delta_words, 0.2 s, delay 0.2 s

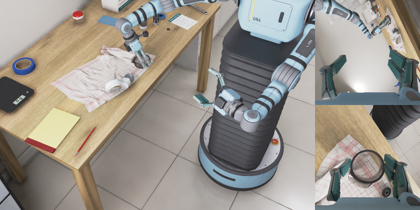R -97 1144 1365, 34 94 7, 39 -7 -92, 85. L 156 913 943, -62 -2 79, -37 89 -26, 108. Camera 1946, -2 74 68, 100 2 0

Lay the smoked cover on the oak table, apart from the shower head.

R left 10 down 21 away 27 tipaway 4 ccw 6 tipleft 2 close 10 L right 0 tipaway 0
